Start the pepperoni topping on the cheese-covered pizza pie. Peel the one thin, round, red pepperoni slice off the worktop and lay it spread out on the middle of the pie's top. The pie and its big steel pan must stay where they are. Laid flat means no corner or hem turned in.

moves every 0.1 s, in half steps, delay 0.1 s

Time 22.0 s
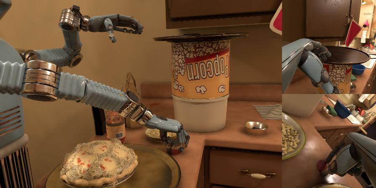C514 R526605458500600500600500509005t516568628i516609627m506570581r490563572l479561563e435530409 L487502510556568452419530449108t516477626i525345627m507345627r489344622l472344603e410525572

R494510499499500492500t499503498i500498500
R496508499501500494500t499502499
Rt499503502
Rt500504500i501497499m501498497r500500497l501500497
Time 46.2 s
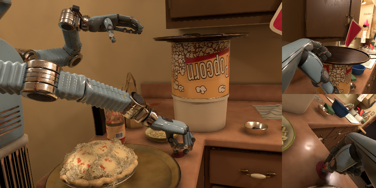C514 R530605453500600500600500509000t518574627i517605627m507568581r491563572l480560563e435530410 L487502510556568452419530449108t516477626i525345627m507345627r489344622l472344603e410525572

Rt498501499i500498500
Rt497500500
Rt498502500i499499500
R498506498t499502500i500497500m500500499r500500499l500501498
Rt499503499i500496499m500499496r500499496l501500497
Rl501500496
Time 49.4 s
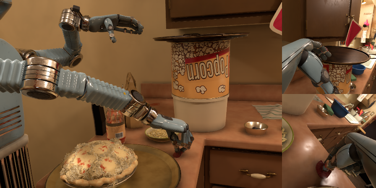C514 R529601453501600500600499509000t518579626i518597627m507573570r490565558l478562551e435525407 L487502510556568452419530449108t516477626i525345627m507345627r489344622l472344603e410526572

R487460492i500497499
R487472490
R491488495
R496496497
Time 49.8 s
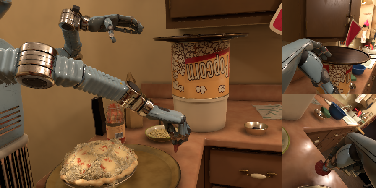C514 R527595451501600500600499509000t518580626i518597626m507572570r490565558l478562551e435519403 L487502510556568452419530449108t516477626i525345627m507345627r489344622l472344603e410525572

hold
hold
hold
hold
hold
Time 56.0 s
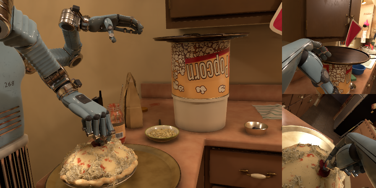C514 R465580425491599506587511452000t518580626i518597626m507572570r490565558l478562551e424488380 L487502510556568452419530449108t516477626i525345627m507345627r489344622l472344603e410526572

hold
R500502500
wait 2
Rt499501500i500499500m501498500r500500502l501500502
Rt498496501i499505501m500499504r500499505l501500504
Rt499493500i499509501m500496508r501497510l502498508
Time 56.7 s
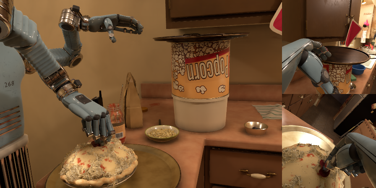C514 R465580425491599506587511452000t518579627i518598627m507572571r490564560l478562553e424488380 L487502510556568452419530449108t516477626i525345627m507345627r489344622l472344603e411526572

Rt499493500m500497507r500499510l502499509
Rt498493500i499505500
R498502500t498494500i499503500m500501503r500500503
Rt498494500m500501503r500500502
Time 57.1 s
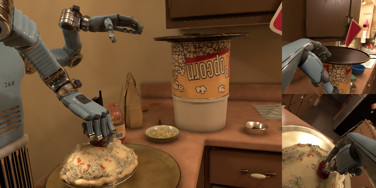C514 R465580425491599506587511452000t517572626i516606627m507569577r490563570l479560562e424488380 L487502510556568452419530449108t516477626i525345627m507345627r489344622l472344603e410526572

Rt499496499
Rt499497500i500499500m500500502
R498504500
Rt499498501m500499502
hold
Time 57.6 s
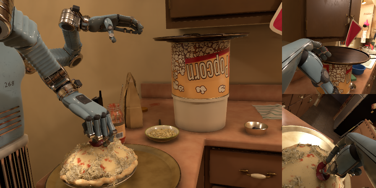C514 R465580426491599506587511452001t516570625i516607627m507569581r490563571l480561562e424488380 L487502510556568452419530449108t516477626i525345627m507345627r489344622l472344603e410526572

Rt499497502
hold
Rt499497502
hold
R496504499
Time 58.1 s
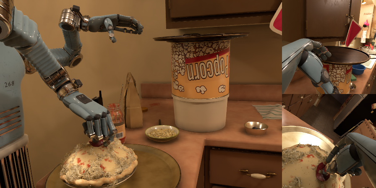C514 R466579426491599506587511452001t516570627i516607627m507569581r490563571l480561562e424488380 L487502510556568452419530449108t516477626i525345627m507345627r489344622l472344603e410526572

R494494499
R492484501t499497501
R491482507
R490484511t501504499
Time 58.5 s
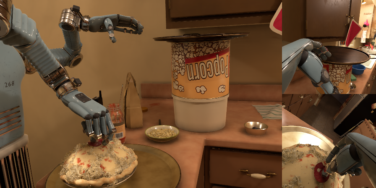C514 R464577426491599506587511452005t515566628i516607627m507569581r490563571l480561562e423486380 L487502510556568452419530449108t516477626i525345627m507345627r489344622l472344603e411526572

R487490516t501506498
R487496516
R490498511t500509498
Rt499504499
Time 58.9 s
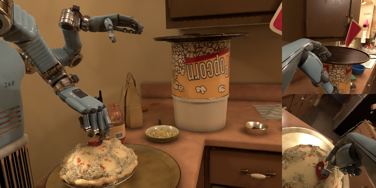C514 R462576429491599506587511452001t517570627i516607627m507570582r490563571l480561562e424485382 L487502510556568452419530449108t516477626i525345627m507345627r489344622l472344603e411526572

Rt499501500
Rt499500500
hold
R502502500
R502504500
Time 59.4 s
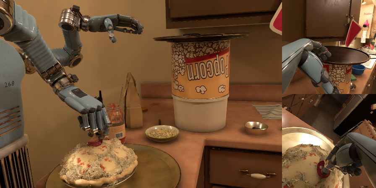C514 R462576429491599506587511452000t517571627i516607627m507569582r490563571l480561562e424485382 L487502510556568452419530449108t516477626i525345627m507345627r489344622l472344603e410526572

R500508500
R498510502
R498510502
R498510502
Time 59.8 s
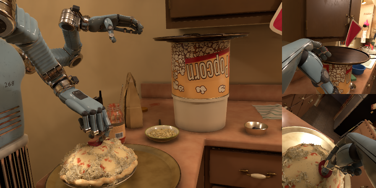C514 R462578429491599506587511452000t517571627i516607627m507569582r490563571l480561562e425487383 L487502510556568452419530449108t516477626i525345627m507345627r489344622l472344603e411526572

R496510501
R494512501
R500498498
R500496498
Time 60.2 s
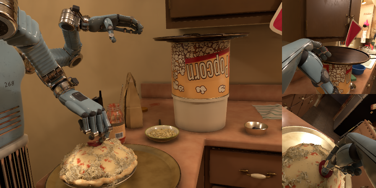C514 R462578430491599505587510452000t517571627i516607627m507569582r490563571l480561562e425487383 L487502510556568452419530449108t516477626i525345627m507345627r489344622l472344603e411526572

hold
hold
hold
hold
Ri500499500
Ri500498500
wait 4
R498490500
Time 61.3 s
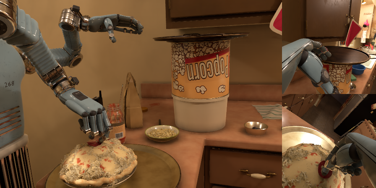C514 R462578429491599506587511452000t517571627i517606627m507569582r490563571l480561562e425487383 L487502510556568452419530449108t516477626i525345627m507345627r489344622l472344603e410526572

R498480500
R495474495
R493474493i500499500
R495484495
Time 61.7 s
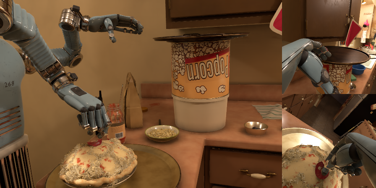C514 R461573429491599506587511452000t517571627i517606627m507569582r490563571l480561562e423484381 L487502510556568452419530449108t516477626i525345627m507345627r489344622l472344603e410526572

hold
hold
R499510496
R499520492
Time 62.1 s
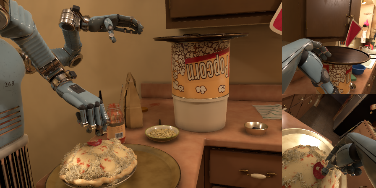C514 R461574428491599506587511452000t517571627i517606627m507569582r490563571l480561562e423484381 L487502510556568452419530449108t516477626i525345627m507345627r489344622l472344603e410526572

R501522494
R500516498
hold
R498502500t500500499
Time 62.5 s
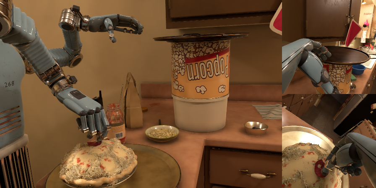C514 R461577428491599506587511452000t517571627i517606627m507569582r490563571l480561562e424487380 L487502510556568452419530449108t516477626i525345627m507345627r489344622l472344603e411526572

Rm499500500
hold
hold
R500502500
R500506500i499500500
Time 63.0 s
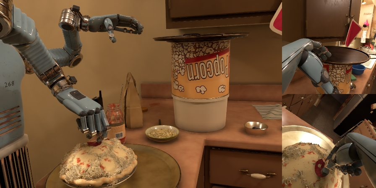C514 R461577428491599506587511452001t518570626i517606627m506569581r490563571l480561562e424487381 L487502510556568452419530449108t516477626i525345627m507345627r489344622l472344603e411526572

R500510498
R500510498
R500508500t499502500
R500508500
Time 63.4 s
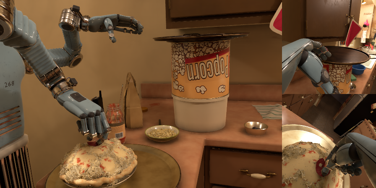C514 R461579428491599506587511452001t518570626i516607627m506569581r490563571l480561562e425488381 L487502510556568452419530449108t516477626i525345627m507345627r489344622l472344603e411526572

R500508500i500499500
R500510500t499501501i500499500m501500500e503502507
R498498500t499504499i500494499m501499497r500500498l500500498
Rt499508498i501489498m501499496r500500496l501500496
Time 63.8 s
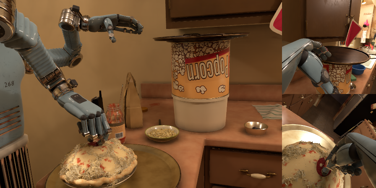C514 R461580428491599505587510452000t517571627i517606627m506569581r491563571l480561562e425488381 L487502510556568452419530449108t516477626i525345627m507345627r489344622l472344603e411526572

Rt500510498i502487497
Rt500509496i502489498m500499496r500500496l501500496
Rt499507496i501493499r500500496l501500497
Rt498507497i501490499m501499496r500500496l500500497
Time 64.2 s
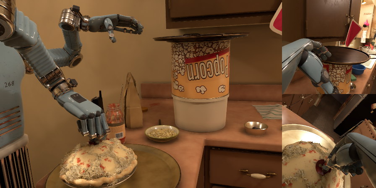C514 R461579428491599506587511452000t519580625i518596625m506567579r491563565l480561557e425488381 L487502510556568452419530449108t516477626i525345627m507345627r489344622l472344603e410526572

Rt498505499i501493500m501499496r499500496l500500497
Rt497504499i500495500m501499496r499500496l500500497
Rt497504499i500497500r499500496l500500497
Rt497503499i500498500m501499497
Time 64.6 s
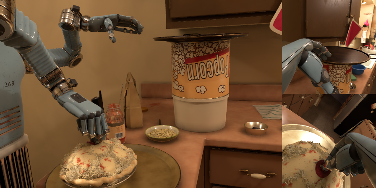C514 R461579428491599506587511452000t519579626i518595626m506567578r490562561l479561554e425488381 L487502510556568452419530449108t516477626i525345627m507345627r489344622l472344603e410526572

R502502498502500502500t497500500i499502500m501500498r500500502l501500501
R507502497t497494502i499508501m501500502r500500508l501500504
R509502495501500504500t497491502i498512501m501500503l501500509
R509504495501500504500t497492502i499510501m500501503
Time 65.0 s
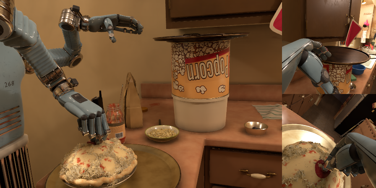C514 R462579427489599507587513452000t519574628i517602627m507569579r490562567l479561558e424488380 L487502510556568452419530449108t516477626i525345627m507345627r489344622l472344603e410526572

R507504495t497494501i499507501r500500503l501500505
R505504497t496496500i499506500r500500503
hold
R502502498t496497500i499505500r500501502
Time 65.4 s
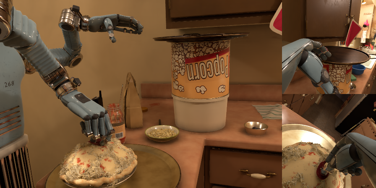C514 R464579427488599507587514453003t517569628i516608627m506569581r491562570l479561562e424488379 L487502510556568452419530449108t516477626i525345627m507345627r489344622l472344603e410526572

Rt497499500i500500501
Rt498501500
R496502497i500497500
hold
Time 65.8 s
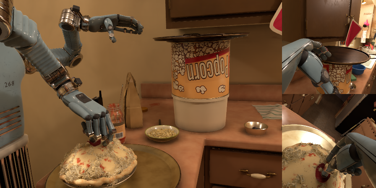C514 R464579427488599507587514452007t515567629i516611628m506570581r491563571l479561563e424488379 L487502510556568452419530449108t516477626i525345627m507345627r489344622l472344603e410526572

Rt499503499i500497500
Rt499504499
R498502498
Ri500497500
Rt498505499
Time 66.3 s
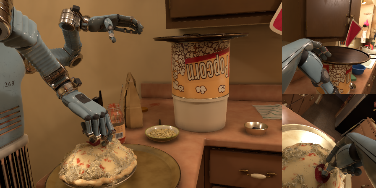C514 R464580427488599507587514452005t516568629i516609627m506571581r491563571l479561563e424488379 L487502510556568452419530449108t516477626i525345627m507345627r489344622l472344603e411526572

R500502498
R507502497t499505499
R511500494
R513500494
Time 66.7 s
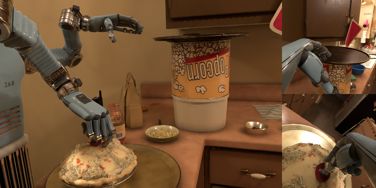C514 R465580426488599507587514452003t516570628i516608627m506571581r491563571l479561563e424489379 L487502510556568452419530449108t516477626i525345627m507345627r489344622l472344603e411526572

R513500496i500499500
R509500497t498502499
Ri500499500
Ri499500500
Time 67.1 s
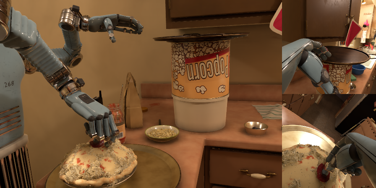C514 R467580425488599507587514452004t516569628i516608627m506571581r491563571l479561563e424489378 L487502510556568452419530449108t516477626i525345627m507345627r489344622l472344603e411526572

Ri499500500
R500498502t499502500i500499500
R500490502i500499500
R500480502498500498500
R498470502496500489500t499501500
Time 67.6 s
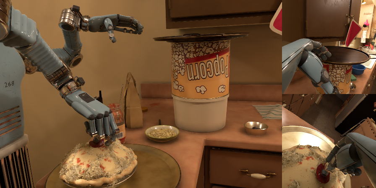C514 R467578425488599507587513452003t516570628i516609628m506571581r491563571l479561563e423488378 L487502510556568452419530449108t516477626i525345627m507345627r489344622l472344603e410526572

R496468501494500485500t500501500
R498480502495500491500
hold
Rt499500500
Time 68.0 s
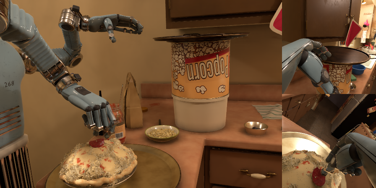C514 R467573426495600503588506452003t517570629i516609628m506570582r491563571l479561563e423485380 L487502510556568452419530449108t516477626i525345627m507345627r489344622l472344603e410526572

hold
hold
Rt500501500
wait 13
R500500500
R504502499
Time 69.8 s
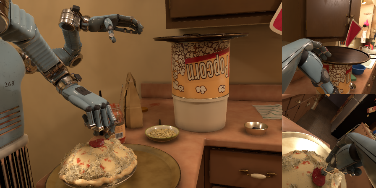C514 R467573426495600503588506452003t517570629i516609628m506570582r491563571l479561563e423485380 L487502510556568452419530449108t516477626i525345627m507345627r489344622l472344603e411526572

R509504497
R510506498
R509506497
R509506497
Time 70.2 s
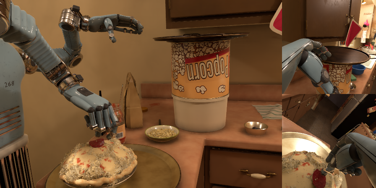C514 R469575425495600503588506452003t517570629i516609628m506570582r491563571l479561563e424487380 L487502510556568452419530449108t516477626i525345627m507345627r489344622l472344603e411526572

R508506499
R508506499
R506508499
R507508497
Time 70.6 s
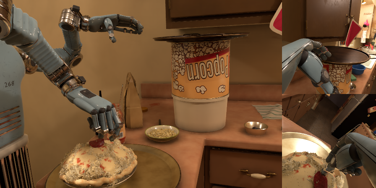C514 R471576425495600503588506452003t517570629i516609628m506570582r491563571l479561563e424488380 L487502510556568452419530449108t516477626i525345627m507345627r489344622l472344603e411526572

R502508498
R498510500
R496512499
R496510499
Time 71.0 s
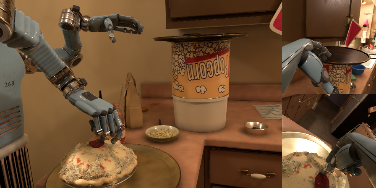C514 R471578425495600503588506452003t517570629i516609628m506570582r491563571l479561563e425490380 L487502510556568452419530449108t516477626i525345627m507345627r489344622l472344603e411526572

R500500500t499500500
R500500500
hold
R498500500
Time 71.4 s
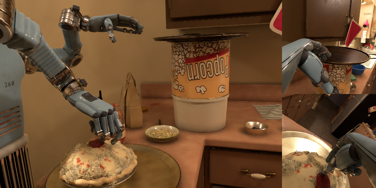C514 R471578425495600504588506452003t517570629i516609628m506570582r491563571l479561563e425490380 L487502510556568452419530449108t516477626i525345627m507345627r489344622l472344603e411526572

Rt498500499
hold
hold
Rt499502500
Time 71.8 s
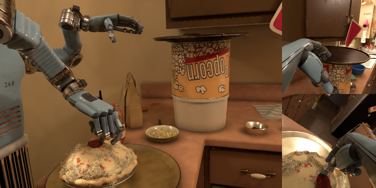C514 R471578425495600503588506452004t516568628i516609628m506570581r491563571l479561563e425490380 L487502510556568452419530449108t516477626i525345627m507345627r489344622l472344603e411526572

R498498500
R498488500
R498476500
R499466494
R500460488
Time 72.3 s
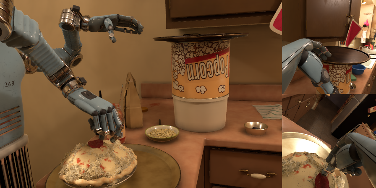C514 R471575425495600503588506452003t517570629i516609628m506570582r491563571l479561563e423487379 L487502510556568452419530449108t516477626i525345627m507345627r489344622l472344603e410526572

R502472490t499500500
R501490496
hold
hold
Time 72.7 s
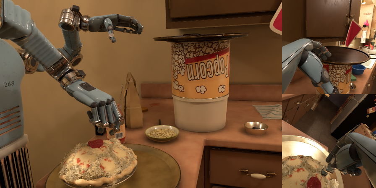C514 R471570423495600503588506452003t517569629i516609628m506570582r491563571l479561563e421485377 L487502510556568452419530449108t516477626i525345627m507345627r489344622l472344603e411526572

Rt500501500
hold
hold
hold
hold
hold
hold
Rt499501500
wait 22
Rt499500500
hold
hold
R497486491505500497500t499502499i500497500
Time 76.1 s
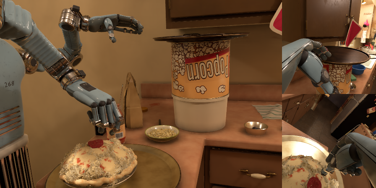C514 R471570423495600503588506452003t517570629i516609628m506570582r491563571l479561563e422485377 L487502510556568452419530449108t516477626i525345627m507345627r489344622l472344603e411526572

R495472479509498493500t499494499i500509500
R494460463516496490500t499484500i499521500
R490456448522494489500t499479500i499525500e428484414
R486454431526492486500t499482499i500517499e401492396
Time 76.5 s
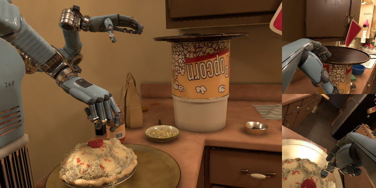C514 R470563418500599512589505455022t517558629i516624628m506570582r491563571l479561563e411482363 L487502510556568452419530449108t516477626i525345627m507345627r489344622l472344603e410526572

R484454421529492484500t500488499i501507499
R483458412529492484500
R483462412529492482500
R485470417527494484500
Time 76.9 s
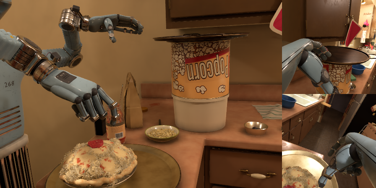C514 R468554401510594533592504461042t516544628i516635627m507569582r491563571l479561563e382486340 L487502509556568451419530449108t516477626i525345627m507345627r489344622l472344603e410526572

R485476425525494486500
R490480436522494489500
R492484448518496491500
R494490463511498494500
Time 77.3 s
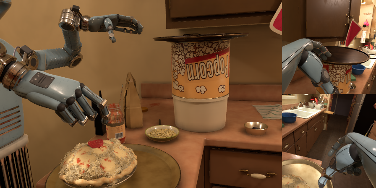C514 R465548386518584551594500467042t516543628i516635627m507569582r491563571l479561563e360491334 L487502510556568452419530449108t516477626i525345627m507345627r489344622l472344603e410526572

R494494473509498495500
R496496485
hold
hold
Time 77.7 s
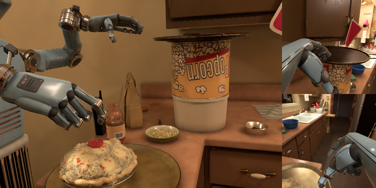C514 R464547382519582555595500468042t516543628i516635627m507569582r491563571l479561563e356492333 L487502510556568452419530449108t516477626i525345627m507345627r489344622l472344603e410526572

hold
hold
hold
hold
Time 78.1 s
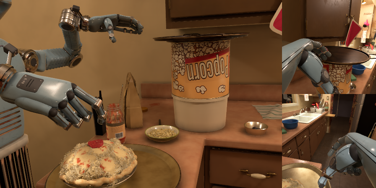C514 R464547382519582554595500468042t516543628i516635627m507569582r491563571l479561563e356492333 L487502510556568452419530449108t516477626i525345627m507345627r489344622l472344603e410526572

hold
hold
R500500500
hold
